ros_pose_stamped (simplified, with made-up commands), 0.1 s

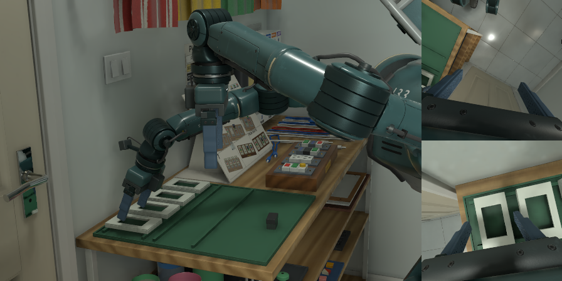R 697 -139 880, 38 -12 -92, -31 -95 -1, 84. L 462 207 1122, 0 0 -100, 0 100 0, 110. Base. Camera 373 1166 1396, 9 -96 -26, -100 -9 -3
right_pose: {position: {x: 0.6970, y: -0.1388, z: 0.8798}, orientation: {x: 0.966, y: -0.154, z: 0.204, w: 0.029}}
right_gripper: {position: 0.0840}
left_pose: {position: {x: 0.4620, y: 0.2070, z: 1.1225}, orientation: {x: 0.000, y: -1.000, z: 0.000, w: 0.000}}
left_gripper: {position: 0.1100}
base: {forward: 0.0000, left: 0.0000, turn_left: 0.000}

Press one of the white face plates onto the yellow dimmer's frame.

right_pose: {position: {x: 0.6968, y: -0.1395, z: 0.8777}, orientation: {x: 0.966, y: -0.154, z: 0.204, w: 0.030}}
left_pose: {position: {x: 0.4619, y: 0.2071, z: 1.1225}, orientation: {x: 0.000, y: -1.000, z: 0.000, w: 0.000}}
base: {forward: -0.0001, left: 0.0000, turn_left: 0.000}
